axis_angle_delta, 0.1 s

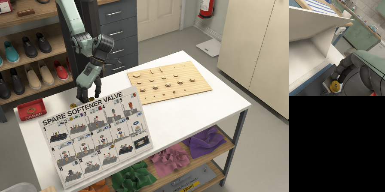R 608 343 154, 0 -1 -100, 85 -53 0, 34, tips 20 29 148, 31 83 150, 8 83 149, -14 51 73. Base. Camera 1536 791 1042, -73 -16 -66, -20 98 -1

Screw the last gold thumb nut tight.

position: 0.0 -0.2 0.0; rotation: 0.02 0.00 1.00 20.6; gripper: 3.4; thumb: 0.0 0.0 0.0; index: 0.0 0.0 0.0; middle: 0.0 0.0 0.0; ring: 0.0 -0.2 0.6
base: 0.0 0.0 0.0
